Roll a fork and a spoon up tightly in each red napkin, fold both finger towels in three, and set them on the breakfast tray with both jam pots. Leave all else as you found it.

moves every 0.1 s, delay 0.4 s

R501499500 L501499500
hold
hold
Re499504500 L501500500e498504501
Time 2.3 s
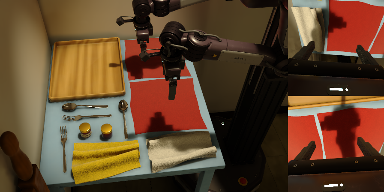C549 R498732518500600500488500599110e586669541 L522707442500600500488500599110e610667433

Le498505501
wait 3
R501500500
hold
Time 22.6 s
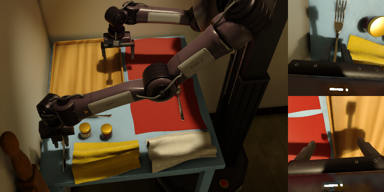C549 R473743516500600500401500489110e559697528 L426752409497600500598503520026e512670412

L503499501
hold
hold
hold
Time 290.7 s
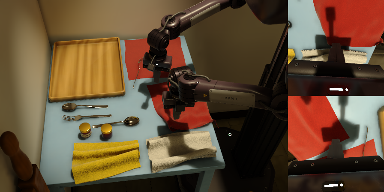C549 R514747486500600500403500523000e590669528 L531746437500600500599500511000e600668392

R501514500 L502514502
R500508500 L501509501
R499505500 L500506500
R497502501 L497502499
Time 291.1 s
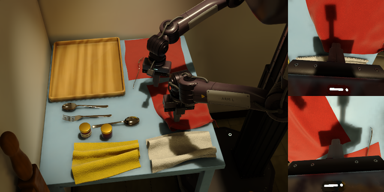C549 R514754487500600500403500523000e586669529 L532754440500600500599500511000e596667390

R494502502 L494501498
R489502502 L490501497
R488502503 L488500496
R490502503 L489500496
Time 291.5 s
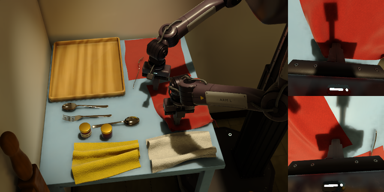C549 R513760487500600500403500523000e584669529 L533760441500600500599500511000e594667390

R493500503 L492499497
R497492502 L497492499
R500483501 L500483500
R502479500 L501479500
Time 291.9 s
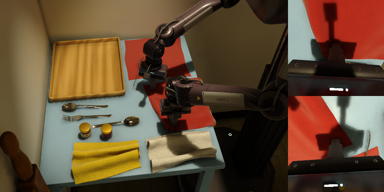C549 R510760487500600500403500523000e581669528 L530760440500600500599500511000e591667391

R502481500 L502481499
R501489500 L502489500
hold
R500499500 L500500500
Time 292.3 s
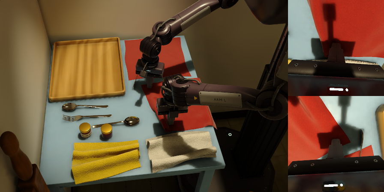C549 R507758488500600500403500523000e581669528 L527758439500600500599500511000e592667392

hold
hold
R502499501 L499498500500497500500
R502497504501500499500 L496495500500494500507
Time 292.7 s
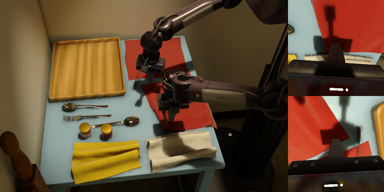C549 R507752488500600500403500523000e583669528 L527751439500600500599500511000e594667392

R502495508501500497500 L492492500500490500500
R501493510500500496500 L488489500500486500508
R502493511500500496500 L485488500500484500500
R503493512501500496500 L484488500500483500510
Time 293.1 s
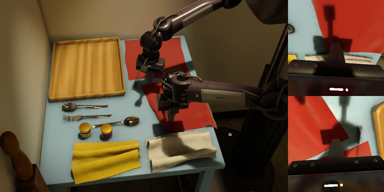C549 R507751488500600500403500523000e583669528 L526751439500600500599500513000e594667393

R503493512501500496500 L484488500500483500500
R502494513500500496500 L484489500500483500500
R502495513500500496500 L484491500500483500500
R502496512501500495500 L484492500499483500504
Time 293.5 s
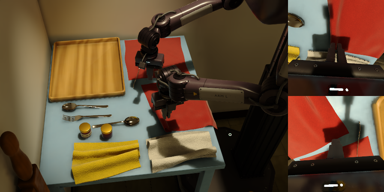C549 R508749492505600500403505523000e584669525 L521747439500600500595500532006e593668397

R502497512501500495500 L483493500499483501500
R502497512501500496500 L483494499500483501500
R502497512501500496500 L484496500500483500500
R502498512501500495500 L484498500500483500504
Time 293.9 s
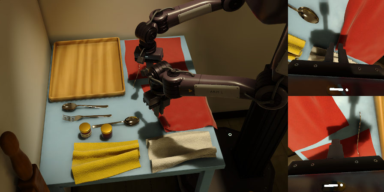C549 R508747498511599501403511523000e584669523 L514743439501600500583499555010e591669403

R502499512500500495500 L483499501500483501500
R501500512500500496500 L483499500500483501500
R501500512501499496500 L483499500500483500500
R502501512501499495500 L483499500500483500503
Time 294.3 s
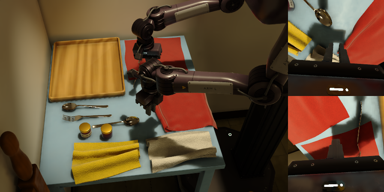C549 R509745503518598502404517523000e582669521 L506740439500600500566500575014e586668407

R502502512501500495500 L483500500500483500500
R501502511500500496500 L484501501500483501500
R501503512500499496500 L483501501500483501500
R502503512501499495500 L483502501500483500503
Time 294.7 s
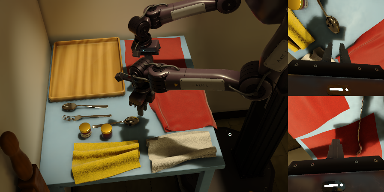C549 R509746508524597502406523523000e579669520 L499740439500600500547500588018e580667410

R502504512501499495500 L482503500500483500500
R500505512500499495500 L483504500500483500500
R501505512500499495500 L483504501500484501500
R501505511501500496500 L483505501500484501500
